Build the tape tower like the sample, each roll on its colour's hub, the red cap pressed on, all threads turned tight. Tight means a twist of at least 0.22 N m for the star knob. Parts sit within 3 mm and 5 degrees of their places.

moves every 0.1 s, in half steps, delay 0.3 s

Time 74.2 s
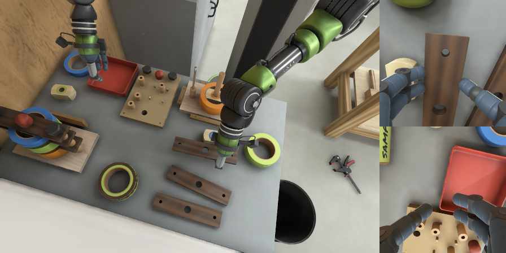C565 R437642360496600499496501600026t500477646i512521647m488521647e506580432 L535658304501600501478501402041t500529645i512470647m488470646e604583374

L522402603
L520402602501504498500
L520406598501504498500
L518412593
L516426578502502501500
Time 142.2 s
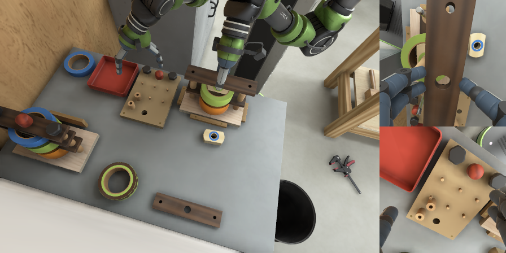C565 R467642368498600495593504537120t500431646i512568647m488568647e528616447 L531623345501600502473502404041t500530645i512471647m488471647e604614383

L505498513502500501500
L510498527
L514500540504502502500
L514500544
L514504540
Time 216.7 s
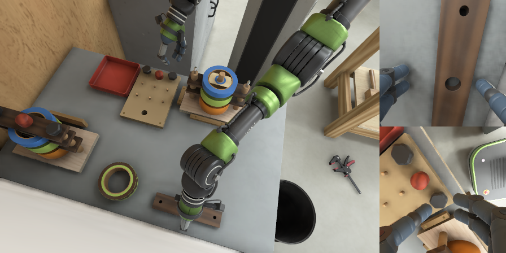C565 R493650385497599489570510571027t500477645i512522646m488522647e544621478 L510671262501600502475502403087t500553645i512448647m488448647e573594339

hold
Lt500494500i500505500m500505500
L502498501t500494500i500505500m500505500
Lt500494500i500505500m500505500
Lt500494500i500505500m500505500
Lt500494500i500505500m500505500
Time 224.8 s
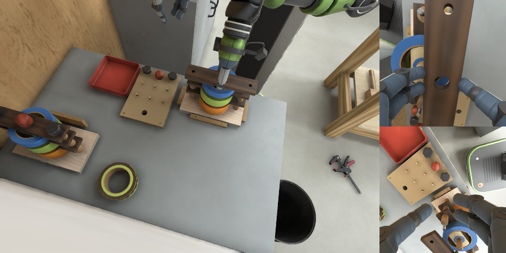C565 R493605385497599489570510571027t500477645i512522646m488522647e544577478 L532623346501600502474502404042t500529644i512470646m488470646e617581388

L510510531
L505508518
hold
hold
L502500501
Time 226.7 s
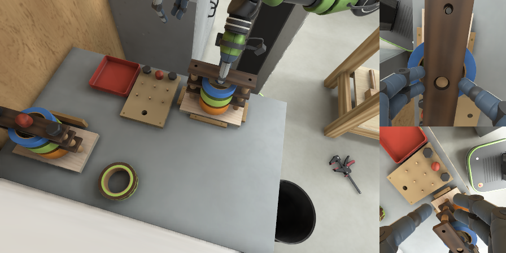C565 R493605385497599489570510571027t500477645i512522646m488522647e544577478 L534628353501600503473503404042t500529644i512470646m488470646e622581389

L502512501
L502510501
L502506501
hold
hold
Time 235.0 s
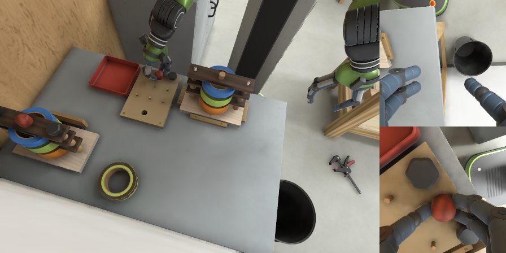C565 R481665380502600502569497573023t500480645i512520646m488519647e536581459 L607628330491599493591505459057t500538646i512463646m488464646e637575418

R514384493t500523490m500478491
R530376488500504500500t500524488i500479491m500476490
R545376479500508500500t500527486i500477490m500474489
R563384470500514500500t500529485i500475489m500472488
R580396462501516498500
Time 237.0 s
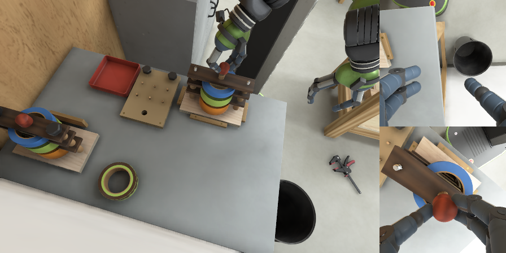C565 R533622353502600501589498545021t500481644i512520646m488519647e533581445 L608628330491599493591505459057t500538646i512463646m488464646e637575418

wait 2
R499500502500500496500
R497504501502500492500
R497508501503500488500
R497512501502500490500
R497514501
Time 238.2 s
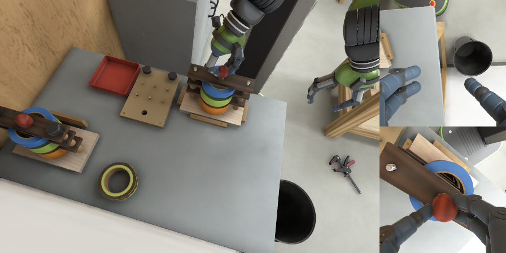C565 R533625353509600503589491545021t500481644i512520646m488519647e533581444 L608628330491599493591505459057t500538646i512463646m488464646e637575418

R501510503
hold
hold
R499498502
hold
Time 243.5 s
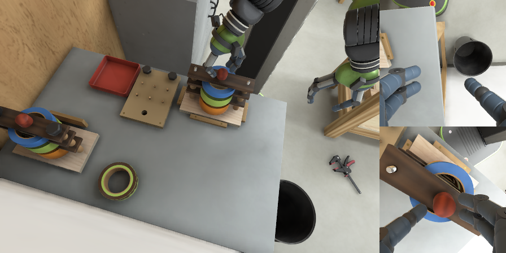C565 R531621354509600502590491544042t500470645i512529647m488529646e532581445 L608628330491599493591505459057t500538646i512463646m488464646e637575418

R387530562501580503500
R391540557503586504500
R397542555503590504500
R401542551502592505500
R404542550500592504500
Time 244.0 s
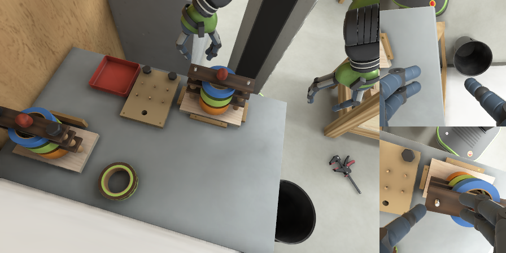C565 R510621365509600498600491499042t500470645i512529647m488529646e531581450 L607628330491599493591505459057t500538646i512463646m488464646e637575418

R405542550500590504500
R407546551497590505500
R407554551497590505500
R408566549497590505500
R410578546501586503500
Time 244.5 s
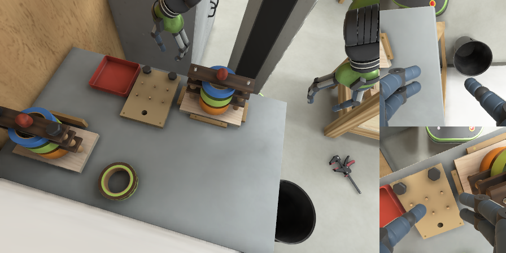C565 R489630375504600494578493438042t500470645i512529647m488529646e530581448 L607628330491599493591505459057t500538646i512463646m488464646e637575418

R423590541504576500500
R438596533505562498500
R460590523506542496500
R478574514506522496500
R490546506
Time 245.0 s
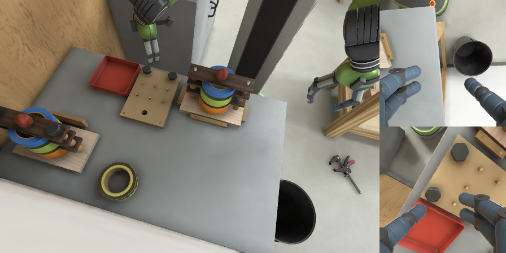C565 R472647384499600494531494405042t500470645i512529647m488529646e525580442 L607628330491599493591505459057t500538646i512463646m488464646e637575418

R498522504503502499500
hold
hold
hold
hold
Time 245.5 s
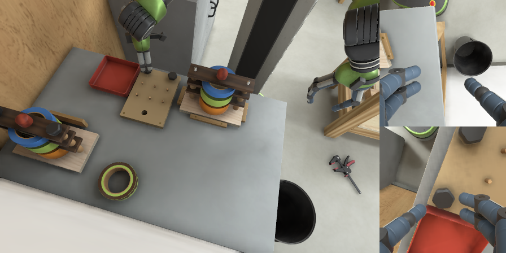C565 R469657386501600497521497402042t500470645i512529647m488529646e521579438 L607628330491599493591505459057t500538646i512463646m488464646e637575418

hold
hold
R503498499
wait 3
R501510503
R501520503
R501530503
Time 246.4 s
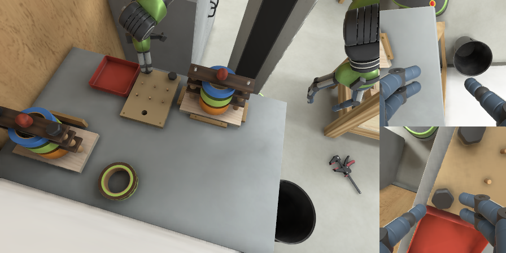C565 R469657385501600497521497402042t500470645i512529647m488529646e521579438 L607628330491599493591505459057t500538646i512463646m488464646e637575418

R501532503
R501530503
R500524500
R500514500
hold
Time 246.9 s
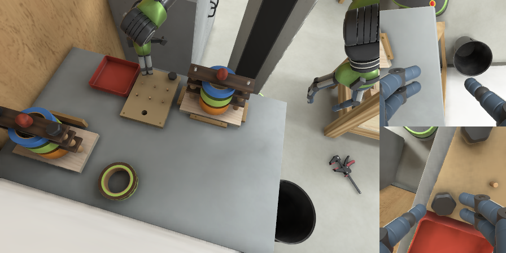C565 R469663386501600497521497402042t500470645i512529647m488529646e520579436 L607628330491599493591505459057t500538646i512463646m488464646e637575418

R501502503
hold
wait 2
R502500501t500504500i500496500m500496500
R502502501t500505500i500495500
Rt500505500i500495500m500496500
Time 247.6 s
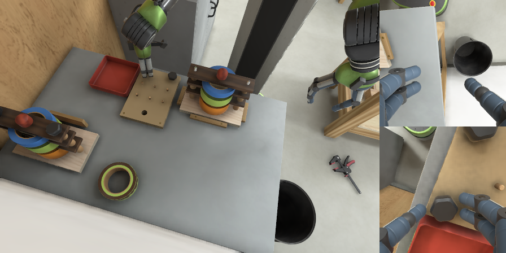C565 R469665385501600497521497402042t500470645i512529647m488529646e519579436 L607628330491599493591505459057t500538646i512463646m488464646e637575418

Rt500505500i500495500m500496500
Rt500505500i500495500m500496500
Rt500505500i500495500m500496500
Rt500505500i500495500m500496500
Rt500501500i500499500m500501500
Rt500508497i500494498m500495499
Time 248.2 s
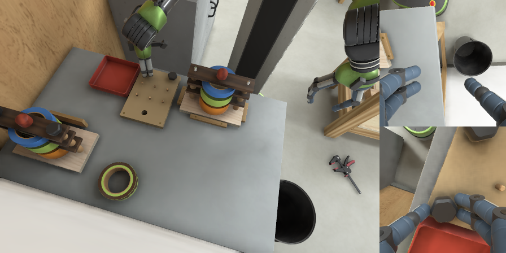C565 R469665385501600497521497402029t500477646i512522647m488524646e519579435 L607628330491599493591505459057t500538646i512463646m488464646e637575418

Rt500516493i500488495m500488496
Rt500522490i500483493m500483494
R502494501t500519492
R502468501497500501500i500484495m500483494
R504436502496500503500
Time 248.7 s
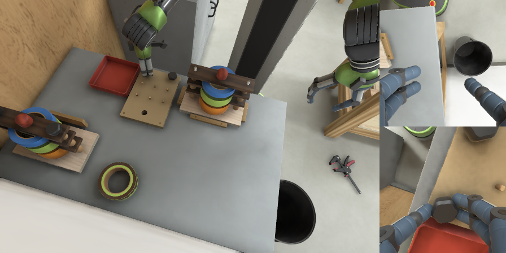C565 R469665385501600497521497402023t500481644i512520646m488522646e519579435 L607628330491599493591505459057t500538646i512463646m488464646e637575418

R512408499489502508500
R525396494482506514500
R549394485469518519500
R568396477458530522500
R590404469448544517500
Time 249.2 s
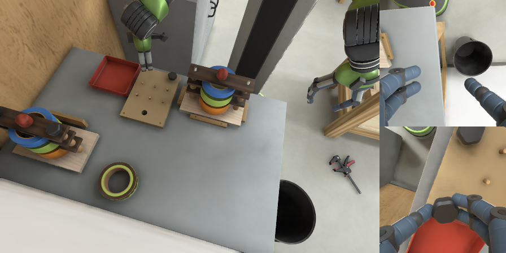C565 R470653385497600492520493402023t500481644i512520646m488522646e524580442 L607628330491599493591505459057t500538646i512463646m488464646e637575418

R604412463438552509500
R614424459436558494500
R620434457438560477500
R622440453447562462500
R623444450459562447500
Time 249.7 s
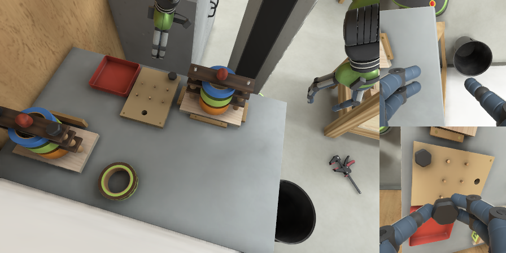C565 R487633377479590461494459409022t500481644i512519646m488522646e535581460 L608628330491599493591505459057t500538646i512463646m488464646e637575418

R622446447474562439500
R622448447487562434500
R618448447499562436500
R615450448511560439500
R612452449521556446500
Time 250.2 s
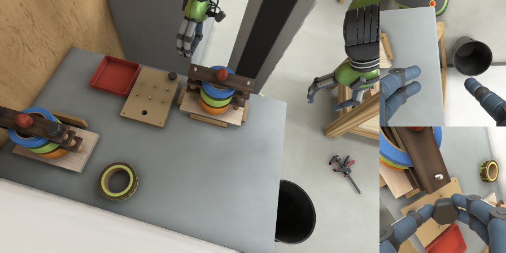C565 R512621367486583446442449437022t500481644i512519646m488522646e536580467 L607628330491599493591505459057t500538646i512463646m488464646e637575418

R612458449528554454500
R613466447538552462500t500517494m500482494
R616480446545550470500
R613506447549546481500
R601534455551540491500
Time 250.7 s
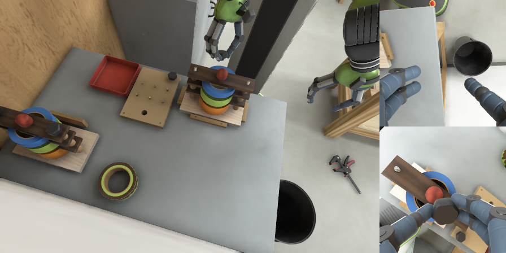C565 R535612356497592462408483465022t500481644i512519646m488522646e532581454 L607628330491599493591505459057t500538646i512463646m488464646e637575418

R573556468546528497500
R542560482537516502500
R519544493522508501500
hold
R501506503
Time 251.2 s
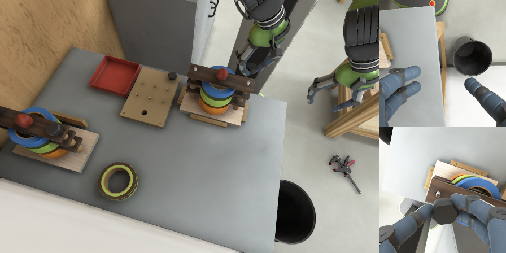C565 R554619348498600495401497487022t500480644i512518646m488522646e533579433 L608628330491599493591505459057t500538646i512463646m488464646e637575418

hold
hold
hold
R500502500
R502506501503500504500
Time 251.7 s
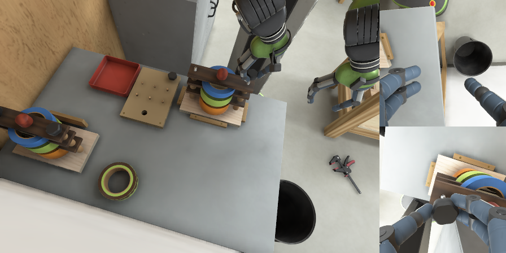C565 R554622348498600500401498489022t500480644i512518646m488522646e533579431 L608628330491599493591505459057t500538646i512463646m488464646e637575418

R502508501505500504500
R502510501506500505500
R502510501506500505500
R502512501
R502512501503500504500
R501512503
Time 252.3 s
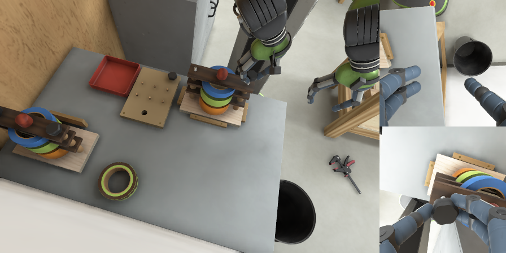C565 R555624348495600503401495488022t500480644i512518646m488522646e533578429 L608628330491599493591505459057t500538646i512463646m488464646e637575418

R501512503
R499510502
R499512502
R499512502
R501510503
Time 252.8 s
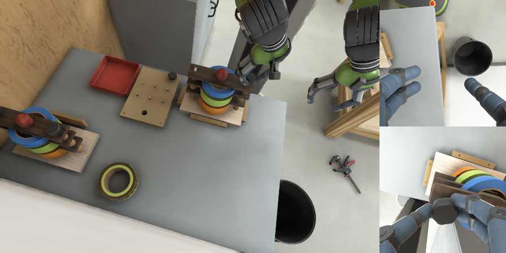C565 R555626347493600504401494488022t500480644i512518646m488522646e534578429 L608628330491599493591505459057t500538646i512463646m488464646e637575418

hold
R501498503i500487495m500482493
hold
hold
hold
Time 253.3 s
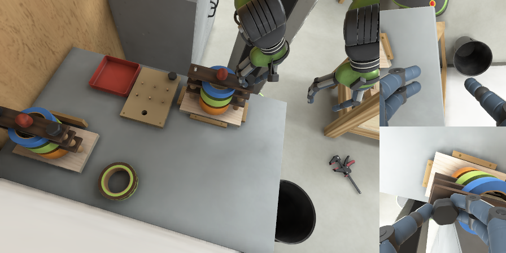C565 R555628347493600504401494488022t500480644i512518646m488522646e534578429 L608628330491599493591505459057t500538646i512463646m488464646e637575418

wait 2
Rt500511496i500491497m500488496
R499496502t500503499i500498499m500497499
Rt500499500i500501500m500501500
Rt500498500i500502500m500502500
Rt500497500i500503500m500503500
R501498503t500496500i500506500m500505500
Rt500494500i500507500
Rm500502500
hold
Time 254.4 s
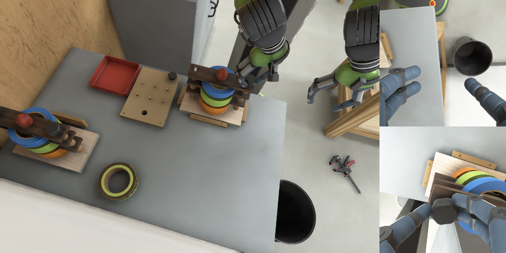C565 R555627347494600504401494488029t500477645i512521646m488525646e534578429 L608628330491599493591505459057t500538646i512463646m488464646e637575418

Rt500499500
R500500504t500500501
hold
hold
R500498504
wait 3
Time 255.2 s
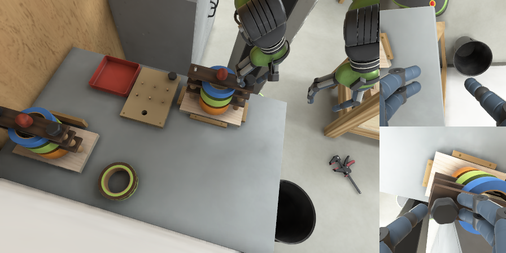C565 R555627348493600504401494488038t500472646i512527646m488528646e534578429 L608628330491599493591505459057t500538646i512463646m488464646e637575418

R498472504t500498500i500502500m500502500
R493444506
R471426515498502499500
R446428530496504498500
R416456547494508499500
R398484558492510498500
R389512562494512499500
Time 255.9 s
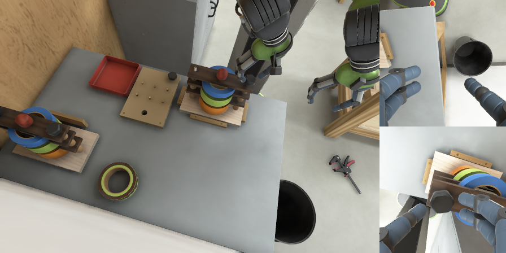C565 R552619349494600504401494489042t500470646i512529646m488529646e533578430 L608628330491599493591505459057t500538646i512463646m488464646e637575418

R386526563494514499500
R387534562495516502500
R387538562495518502500
R390542559497518501500
R393550558497518501500
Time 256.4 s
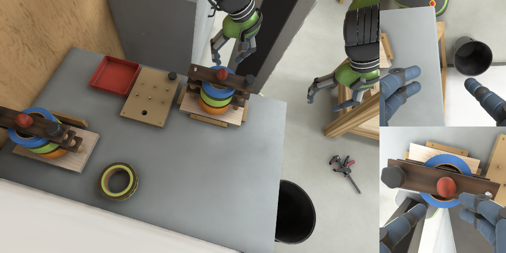C565 R531618360496600499400496497042t500470646i512529646m488530646e530581444 L607628330491599493591505459057t500538646i512463646m488464646e637575418

R399560554500518500500
R405572552500518500500
R414586546503516499500
R426598540504514500500
R444604529504512500500
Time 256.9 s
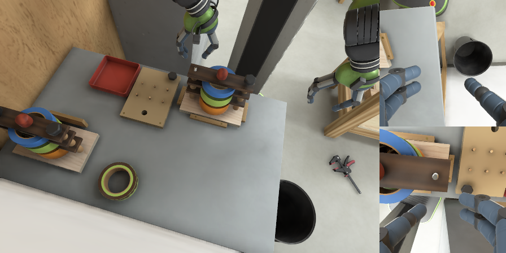C565 R508628371496600497401496510042t500470646i512529646m488530646e531581452 L607628330491599493591505459057t500538646i512463646m488464646e637575418

R461602521504510500500
R478590514
R489574508
R496548505
hold
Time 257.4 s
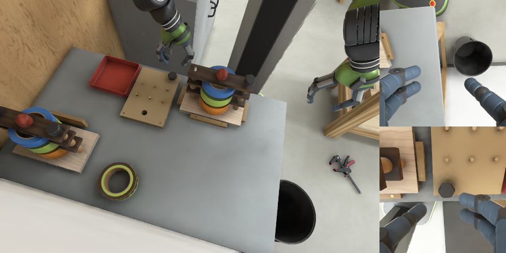C565 R495649378497600500402497519042t500470646i512529646m488530646e530581450 L607628330491599493591505459057t500538646i512463646m488464646e637575418

R501506503500500500500
hold
hold
hold
hold
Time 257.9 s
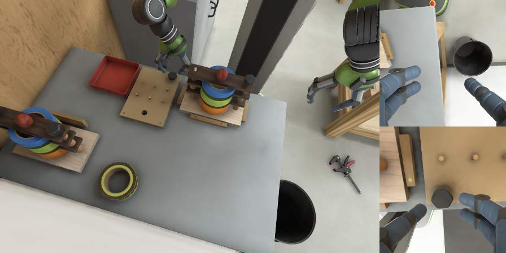C565 R494657379497600501402497520042t500470646i512529646m488530646e529581449 L607628330491599493591505459057t500538646i512463646m488464646e637575418

hold
R501498498
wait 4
R502510501
R504520502
R504530502
R502532501
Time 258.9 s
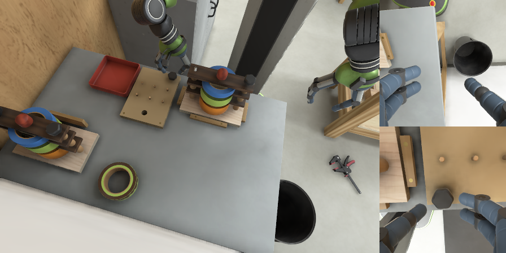C565 R494657378497600501402497520042t500470646i512529646m488530646e529581449 L607628330491599493591505459057t500538646i512463646m488464646e637575418

R501530503
R499526502
R501518503
hold
hold
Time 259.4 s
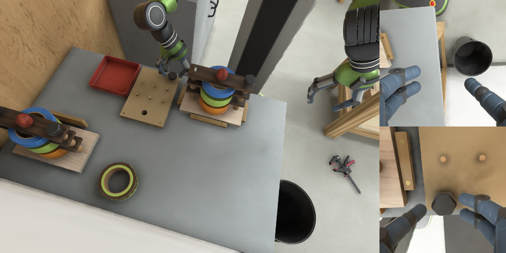C565 R494663379497600501402497520042t500470646i512529646m488530646e528581447 L607628330491599493591505459057t500538646i512463646m488464646e637575418

hold
R502500501t500505500i500496500m500496500 L481494508497502501500t500496500i500504500m500504500
L457488517497504501500t500495500i500505500m500505500
R502502501t500505500i500496500m500496500 L430484527495506502500t500495500
Rt500505500i500496500m500496500 L415480531494508504500t500495500i500505500m500505500
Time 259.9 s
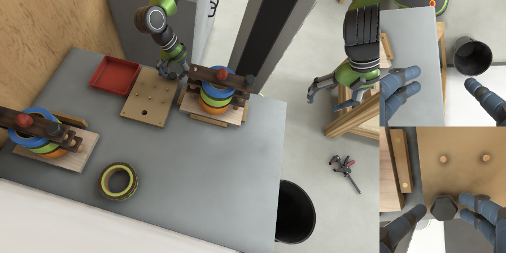C565 R494665379497600501402497520041t500471646i512529646m488529646e528581447 L607628330491599493591505458056t500537646i512464646m488464646e638575417

Rt500505500i500496500m500496500 L404478534491512505500t500497499i500502500m500502500
Rt500505500i500496500m500496500 L399476536489514504500t500490498i500507499m500507499
Rt500503500i500496500m500496500 L393476540488516506500t500497499i500502500m500502500
Rt500504499i500498500m500498500 L387474542487516509500t500491498i500507499m500507499
Rt500512496i500492498m500492498 L380472543483516512500t500504501i500499501m500498501
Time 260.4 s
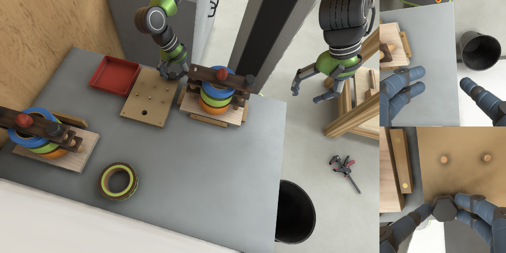C565 R494665378497600501402497520029t500478646i512523646m488524646e528581447 L590624336489599488588504452042t500530645i512470646m488470646e644576409

Rt500520491i500486495m500486495 L377474546482516516500t500504501
Rt500521490i500484494m500483494 L379488545484516515500
R501492503t500521491i500483494m500482494 L393506540490514513500
R501466503t500519492 L425534529499508502500
R501432503t500516494i500486496m500484495 L460550514505504494500
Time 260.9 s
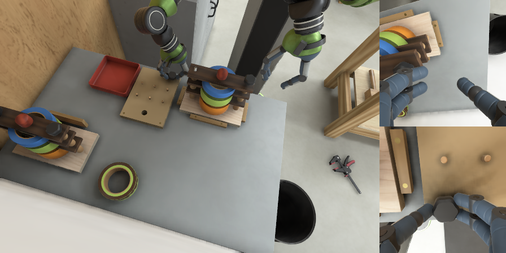C565 R494665378497600501402497520024t500481644i512522646m488523646e528581447 L564619345480595478582504442040t500529645i512472647m488471647e642579396

R504398497t500512496i500489497m500486496 L488544506507502490500
R508374493497500501500 L499524502
R518364486497498501500t500515494i500487496m500485495 L504508502
R528362478496498503500t500517493i500486495m500483494
R543372461495496502500t500519492i500484495m500482494
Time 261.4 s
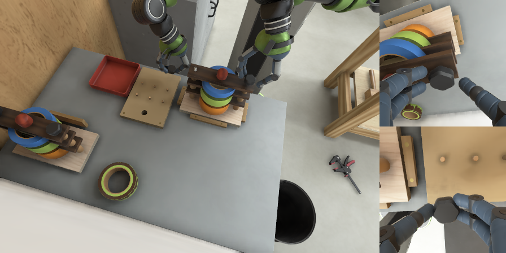C565 R495651378497600500402497520024t500481645i512522646m488523646e530581450 L555627348481596480579503439042t500530645i512471647m488471647e635580392

R559386446495496502500
R569408433498496499500
R574430429501496498500
R568464435504496497500
R556492447505498498500t500517494i500487496m500484495
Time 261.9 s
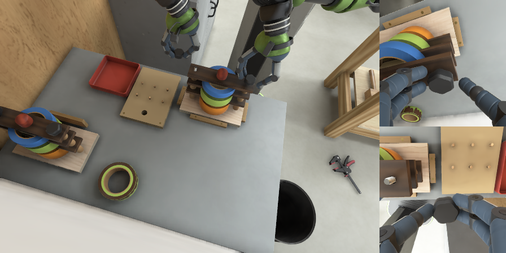C565 R503625369495600497402496518023t500481645i512521646m488523646e530581449 L555627348481596480579503439042t500530645i512471647m488471647e634580392

R537506469t500514495i500489497m500486496
R518506486t500513495i500490497m500487496
R505502498501500498500
hold
hold
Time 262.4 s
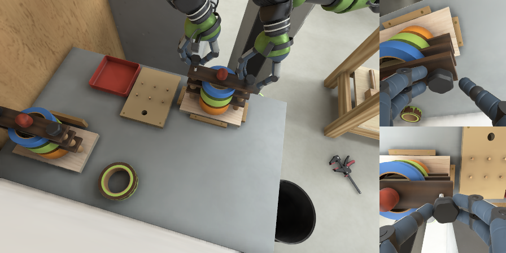C565 R514622359496600500401496517024t500481645i512521646m488523646e528580442 L555627348481596480579503439042t500530645i512471647m488471647e635580392

hold
R502500501498500499500
R503504499
R503510499
R501512498499500497500
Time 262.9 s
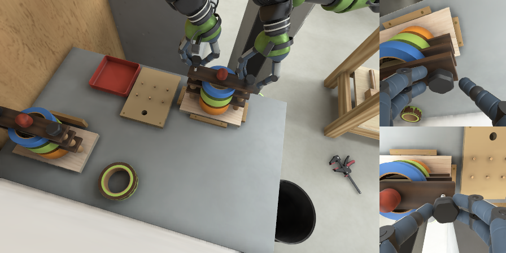C565 R514622359497600500401497516024t500480645i512521646m488523646e528580442 L555627348481596480579503439042t500530645i512471647m488471647e635580392

R500512500
R500512500
R502512501
R502514501
R502512501
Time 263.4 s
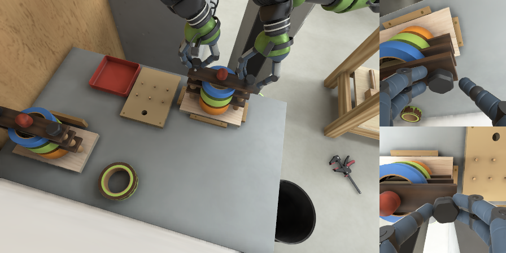C565 R514625359498600500401498517024t500480645i512521646m488523646e528580442 L555627348481596480579503439042t500530645i512471647m488471647e635580392

R501512503
R501510503
hold
Ri500489497m500486496
R501498503t500517494i500487496m500484495
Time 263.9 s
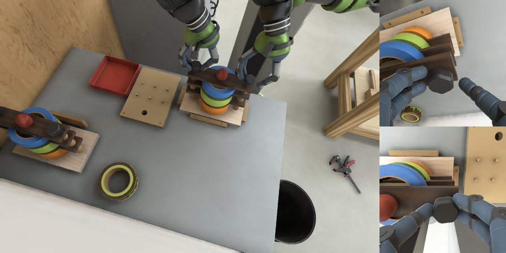C565 R514627359498600500401499516024t500480645i512521646m488523646e528580442 L555627348481596480579503439042t500530645i512471647m488471647e635580392

Ri500486496
hold
hold
hold
hold
R502500501500502500500t500513496i500490497m500488496 L501498503500504500500t500495500i500505500m500506500
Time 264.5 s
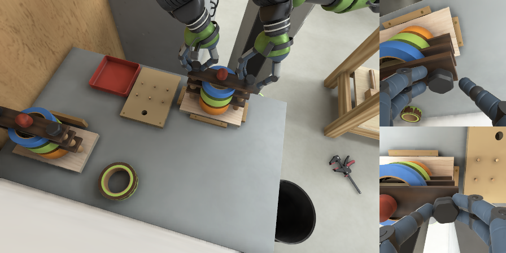C565 R514627359498600500401499516024t500480645i512521646m488522646e528580442 L555627348481596480579503439042t500530645i512471647m488471647e635580392

R502500501500506500500t500509498i500493498m500491498 L501498503500506500500
R502500501500508500500t500507499i500495499m500493498 L501500503500510500500i500506500
R502500501500516500500t500506499 L502500501500516500500t500495500i500505500m500505500
R500500500500546500500i500496499m500493498 L503500499500550500500t500497499i500503499m500504499
R500500500500580500500t500505498m500494498 L504500497500588500500t500488496i500509497m500510497
R500500500499604502500t500504499i500498499m500495499 L504500497500618500500t500487495i500511496m500511496
R500500500499614502500t500503499i500499500m500496499 L504498497499628502500t500487496i500511497m500511497
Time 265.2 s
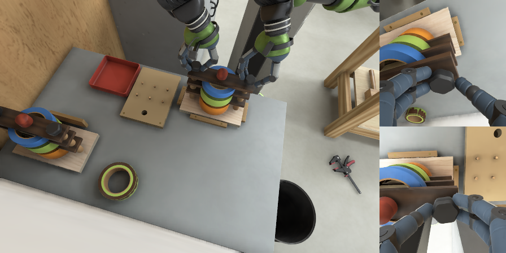C565 R514627358499600500404499526025t500480646i512521646m488523646e528580443 L554627348479596482572503430029t500524645i512477647m488478647e637580393

R500500500499614502500m500497499 L501496498499628502500t500486495i500511496m500512496
R499500502498612499500m500495499 L501498498499626502500i500511497m500513496
R497498501498610499500i500497499 L501498498499622502500t500485495
R497498501497606501500t500504499 L499498497499620502500m500512496
R499498502497588501500 L499496497498598504500
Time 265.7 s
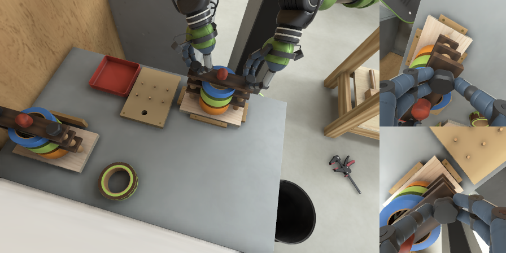C565 R513627358499600502450498586026t500480645i512522646m488524646e532581454 L554627348474596506493505400025t500522644i512480646m488480646e647577402

R500498500497554501500 L498496499498562504500t500486496i500508498m500511497
L500496500498528504500
Lt500487496m500510497
Lt500493498i500505499m500506498
Rt500502500i500498500m500496499 Lt500494498i500504499
